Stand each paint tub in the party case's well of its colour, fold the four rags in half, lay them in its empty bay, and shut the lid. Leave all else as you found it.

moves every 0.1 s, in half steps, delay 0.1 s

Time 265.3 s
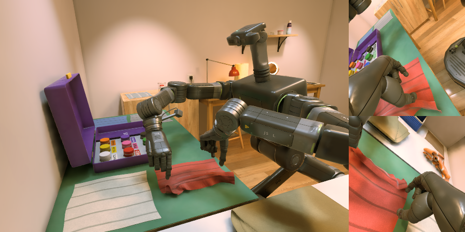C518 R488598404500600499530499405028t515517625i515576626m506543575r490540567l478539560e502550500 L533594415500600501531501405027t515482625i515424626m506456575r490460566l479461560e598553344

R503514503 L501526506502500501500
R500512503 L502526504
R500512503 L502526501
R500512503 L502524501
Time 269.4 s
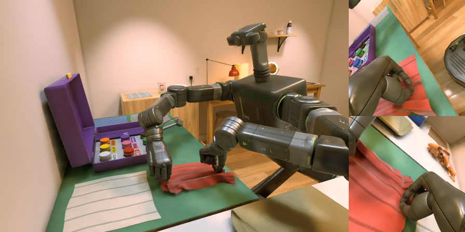C518 R488607404500600499530499405000t515532622i520541622m506543571r490540563l479540557e501555500 L533607416500600501531501405000t516467623i518453622m506456567r490460559l479460554e598557343

Rt502513497i501490495m500500497r500500497l500500498 Lt501486496i502510496m500500497r500499498
Rm500500497r500500497l500500498 Lm500499498r500499498l500499499
Rm500500497l500500498 Lm500499498l500499499
Rt502514496i502489494m500500497r500501497l500501498 Lt501486496i501511496r499499499
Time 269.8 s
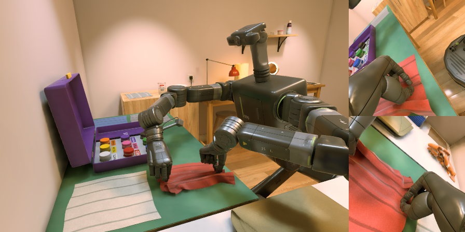C518 R488607404500600499530499405000t514533623i518541622m506543568r490540560l479540555e501555500 L533607416500600501531501405000t516467623i519453623m506456563r490459557l479459552e598557343

Rt503514496m500500497l500501498 Li500511495r499499499l500499499
Rl500501498 Lt501485496
Rt503514496m500501498r500501498l500501498 Li495509496r500499499
hold
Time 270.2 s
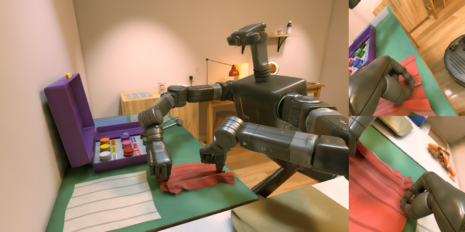C518 R488607404500600499530499405000t514533623i519541622m506543564r490541557l478541552e501555500 L533607416500600501531501405000t515466623i525455623m506455563r490458556l478458551e598557343

Rr500501499
Rm500501499r499502499 Lt502485495i498513494
Lt503484495
Li500513494
Lt503482495i500515493
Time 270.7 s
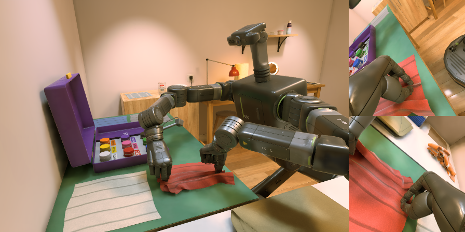C518 R488607404500600499530499405000t513533623i519541622m506545563r490543556l478542551e501555500 L533607416500600501531501405000t513466624i519454624m506455563r490457556l478458551e598557343

hold
hold
Lt504481494i502516492
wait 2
R500494503t503511497i501494497m500500501r500500501l500500501 L497496503t504485495i501513494m500500501r500500501l500500501
R500490503t502498500i498512503m500499505r500500503l501498502 L497492503t503500499i498494500m500501505r500502503l500500503
R500488503t502483501i497529504m500499509r500498507l500499504 L499488504t502517501i496473502m500501509r500502506l500501505
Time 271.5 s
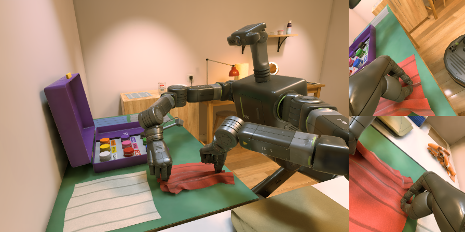C518 R488606404500600499530499405000t513534623i518542622m506545563r490543556l478542551e501554500 L533606416500600501531501405000t513465624i519452625m506455563r490457556l478458551e598557343

R500486503t502477501i497536503m500501507r500497508l501498505 L501486506t502524500i496469501m500499508r500502509l501502504
R500486503t501481501i499527501m500501504r500498506 L501488506t501523501i498473500m500500504l500501503
R500486503i499517499m500500502r500499503l500500502 L499488504t500512500i499485499m500500502
Rt500497500m500498503r500500502l500500502 L500492503m500501503l500500502
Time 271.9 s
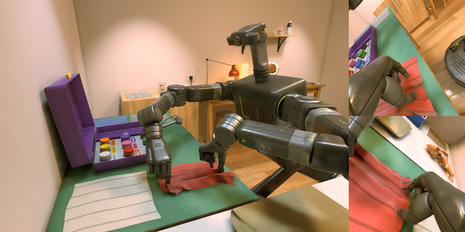C518 R488604404500600499530499405031t515514624i515575626m506545571r490540564l478539556e501554500 L533604417500600501531501405030t515485624i515424626m506455571r490460564l478460556e597557343

Rm500499503 Lr500500501
hold
Rl501500502 Ll500500501
hold
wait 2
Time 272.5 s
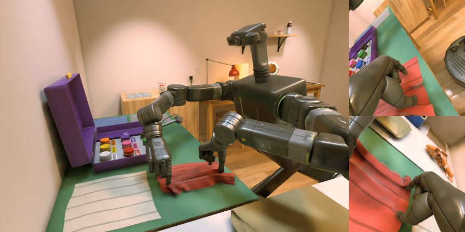C518 R488604404500600499530499405037t515511624i515582625m506544574r490540566l479539560e501553500 L533604417500600501531501405037t515489624i515417625m506456574r490460566l479461559e597556344

Ll501501501
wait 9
R503500503 L502500501
R505504504 L502504501
R503508505 L503506500
R503508505 L503508500
R503508505 L503508500
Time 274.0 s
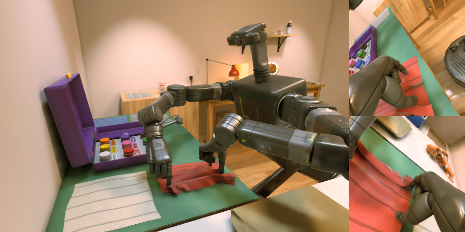C518 R488605404500600499530499405037t515511624i515582625m506544574r490540566l479539560e501554501 L533605416500600501531501405037t515489624i515417625m506456574r490460566l479461559e598557343

R505506504 L500506500
R502504504 L500502500
hold
R500498503
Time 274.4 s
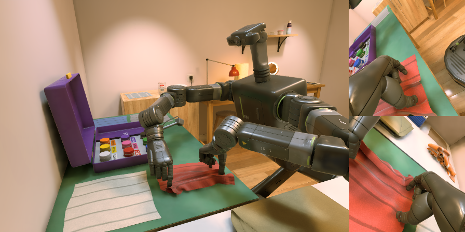C518 R488606404500600499530499405037t515512624i515582625m506544574r490540566l479539560e501555501 L533606416500600501531501405037t515489624i515417625m506456574r490460566l479461559e598557343

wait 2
Rt500505500i500494500 Lt500495500i500506500
Rt500511500i500489500 Lt500489500i500511500
Rt500512500i500488500 Lt500489500i500512500
Rt500511500i500488500 Lt500489500i500512500
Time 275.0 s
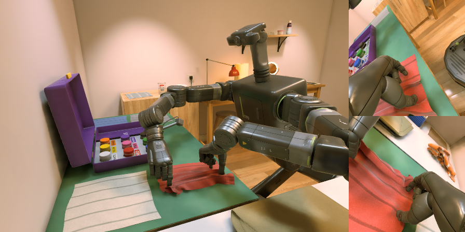C518 R488606405500600499530499405028t515516625i515575625m506544574r490540566l479539560e501555501 L533606416500600501531501405029t515484625i515425625m506456574r490460566l479461559e598557343

Rt500510500i500496500 Lt500490500i500505500
Rt500503500i500495500 Lt500496500i500505500
Rt500505499 Lt500495500
Rt500503499i500498500 Lt501496499i501503499
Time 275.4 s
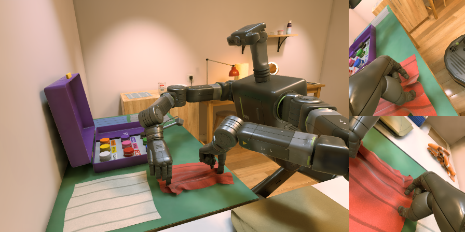C518 R488606405500600499530499405018t515523625i515567625m506544574r490540566l479539560e501555501 L533606416500600501531501405017t515477625i515433626m506456574r490460566l479461559e598557343

Rt501508499i501495499m500500499r500500499l500500499 Lt501491498i501507498m500500498r500500498l500500499
Rt501511498i502491498m500500497r500500497l500500497 Lt501487497i501511497m500500497r500500497l500500497
Ri501491498l501500497 Li501509498m500500497l501500497
Rt500509498i500493498m500500497r500500497 Lm500500497r500500497
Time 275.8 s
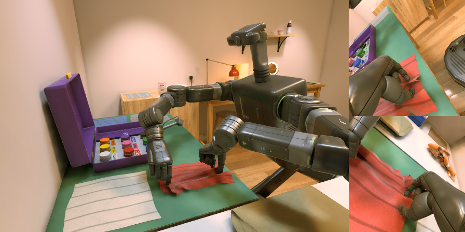C518 R488606404500600499530499405006t516531624i517560624m506544572r490540564l479539558e501555501 L533606416500600501531501405003t516467623i516441623m506456572r490460564l479461557e598558343

Ri500497499m500500497r500500497l501501498 Lt500506502i499492503m500500502r500500502l500500502
Rt499500500i500501500m500500497l500500498 Lt499507502r500500502l500500502
Rt499492502i498509502m500500502r500501503l500500502
Rm500500502r500500505l500500503 Li499497500m500500502r500499501l500500502
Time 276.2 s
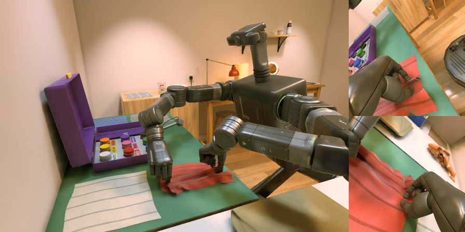C518 R488606404500600499530499405000t515536622i517557623m506544569r490540561l479540555e501555501 L533606416500600501531501405008t515470624i516437626m506456573r490460565l479461558e598558343

Ri499507502r500501504l500500503
Rm500500502r500500502l500500502 Lr500500501
Lt500501500
R500496503m500500502 Lt500496500i500503500
R500488503m500500502 Lt500495500i501505500
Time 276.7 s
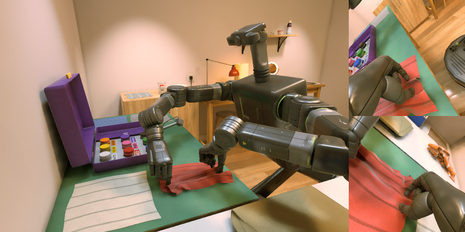C518 R488606404500600499530499405010t515529624i515565625m506544573r490540566l479540559e501555501 L533606416500600501531501405010t515471624i515435625m507456575r490460566l478461560e598558343

R500478503 L500500503
R501472506 Lt500496500i501505500
R501472506 Lt500496500i500505500
R499472504 Lt500495500i500506500
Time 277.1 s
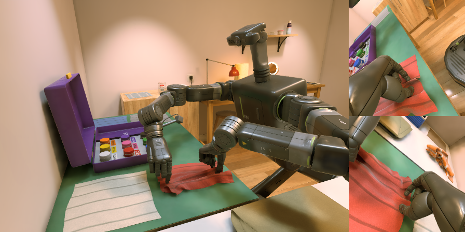C518 R488603405500600499530499405011t515528624i515565625m507544574r490540566l479540559e501553502 L533606416499600501531502405004t515467624i516439626m507456575r490460566l478461560e598558343

R499476502 Lt500495500i501507500
R500484503 Lt500495500i501508499
L503502500t500495500i502509498
Lt500495500i501505499
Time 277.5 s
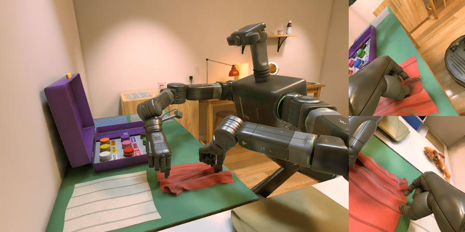C518 R488599405500600499530499405011t515528624i515565625m507544574r490540566l479540559e501551502 L533606416499600502531502405000t515461625i516443627m507456575r490460566l478461560e598558343

Lt500494500
R502498501 Lt500494500
Lt500493499
Lt500493497i501512497m500500499r500500499
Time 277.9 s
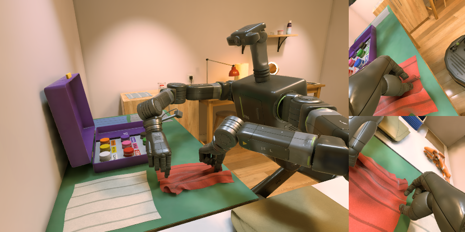C518 R488599405500600499530499405011t515528624i515565625m507544574r490540566l479540559e501551502 L533606416499600502531502405000t515458626i516443627m506456575r490460566l478461560e598558343

Lt501484494i503521493m500500497r500500497l501500497
Lt502476490i505528488
Lm500500497r500500497
Li505526489m500500497r500500497l501500497
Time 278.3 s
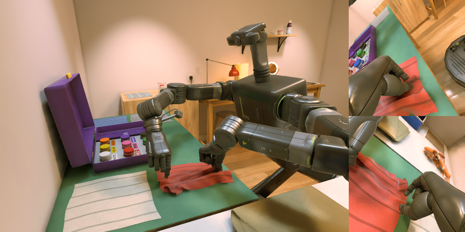C518 R488599405500600499530499405011t515528624i515565625m507544574r490540566l479540559e501551502 L533606416499600502531502405000t515459626i516445627m507456572r490460564l479461558e598558343

Lm500500497r500500497
Lm500500497r500500497
Lm500500497r500500497l500500498
Lm500500497l500500498
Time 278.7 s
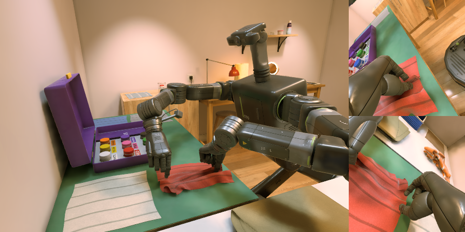C518 R488599405500600499530499405011t515528624i515565625m507544574r490540566l479540559e501551502 L533606416499600502531502405000t515458625i516444627m507456568r490460560l479461555e598558343

Lm500500497r500499497l500500498
Rt500498501i500503501m500500502 Lm500500497l500499498
Rt500488502i500512502m499501515 Lm500500497
Rt500474502i502522502m498518538 Lm500499498r499499499
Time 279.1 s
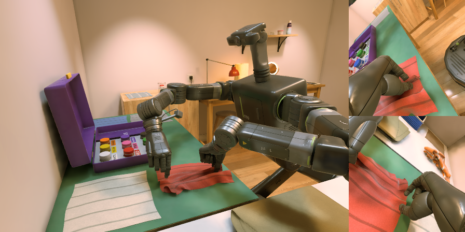C518 R488599405500600499530499405013t515527625i515567626m507544576r490540566l479540559e501551502 L533606416499600502531502405000t515458625i516444627m507456565r491460557l479460552e598558343

Rt501469499i506531499m498544546 Ll500499499
Rt501471496m500555535 Lm500499499r499499499
Rt500483497i506516498m502541514 Lr500498499l500499499
Rt500490498m502521502
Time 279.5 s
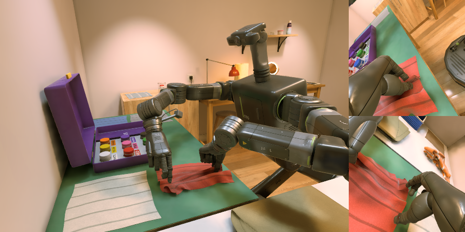C518 R488599405500600499530499405085t515494624i521598626m505589626r490540566l479540559e501551502 L533606416499600502531502405000t515458625i516444627m507455563r490459556l478459551e598558343

Ri502505499m501512499
Ri501504499
Rt500501500i501499500m500499499
R500498503t500506501i500492501m500490500
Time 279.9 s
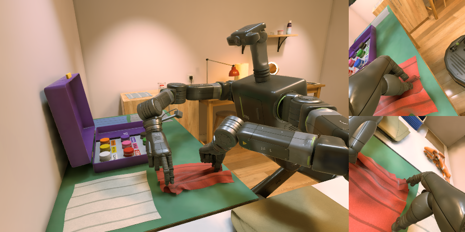C518 R488599405500600499530499405096t515488623i523605624m506606625r490540566l479540559e501551502 L533606416499600502531502405000t515458625i516444627m507455562r490457556l478458551e598558343

R500500503t500512501i500488500m500487500
R500502503t500515501i500493499m500487500
R500504503t500513500m500488500
R500504503t500512500i500495499m500488500
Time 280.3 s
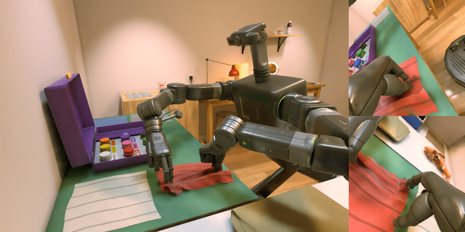C518 R487599405500600499530499405075t515501624i523592626m506591625r490540566l479540559e501552502 L533606416499600502531502405000t515458625i516444627m507455562r490457556l478458551e598558343

R500502503t500507500i500489500m500495500
R500502503t500506500i500488500m500495500
R499502504t500505500i500495500m500497500
R499502504i500497500
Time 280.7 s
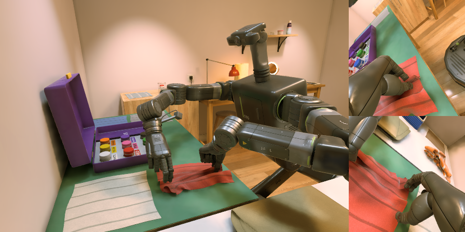C518 R487601405500600499530499405056t515511624i523581625m506582625r490540566l479540559e501553502 L533606416499600502531502405000t515458625i516444627m507455562r490457556l478458551e598558343

R500502503t500505500i500498500m500498500r500500499
R500502503t500499500i500499500r500499500
R500502503t500503500i500498500m500498500r500500499
R500502503t500499500i500499500m500500501r500500501
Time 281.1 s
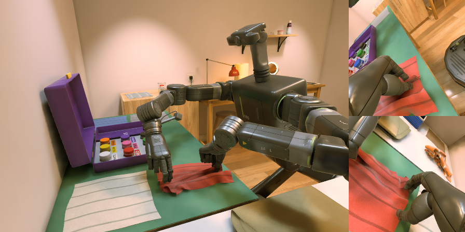C518 R487601405500600499530499405050t515514624i523580625m506579625r490540566l479540559e501553502 L533606416499600502531502405000t515458625i516444627m507455562r490457556l478458551e598558343

R500504503m500501500
Rm500501500
R500502503
R502502504
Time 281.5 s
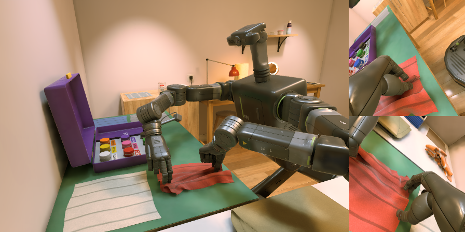C518 R487602406500600499530499405050t515514624i523579625m506580625r490540567l479540559e501554502 L533606416499600502531502405000t515458625i516444627m507455562r490457556l478458551e598558343

R502504504r500500499
R500502503
R500502503
hold
